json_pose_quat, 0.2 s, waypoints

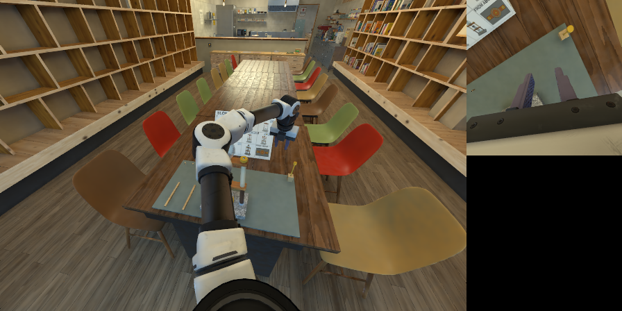R 912 -98 1013, 23 -7 -97, -32 -95 0, 36. Base. Head 10 40. Camera 254 15 1474, 76 14 -64, 18 -98 0
{"arm": {"position": [0.912, -0.098, 1.013], "rotation": [0.018, 0.979, -0.162, 0.118], "gripper": 0.036}, "base": [0.000, 0.000, 0.000], "head": [0.181, 0.695]}

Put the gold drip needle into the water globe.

{"arm": {"position": [0.932, -0.137, 0.977], "rotation": [0.020, 0.979, -0.163, 0.119]}, "head": [0.178, 0.695]}
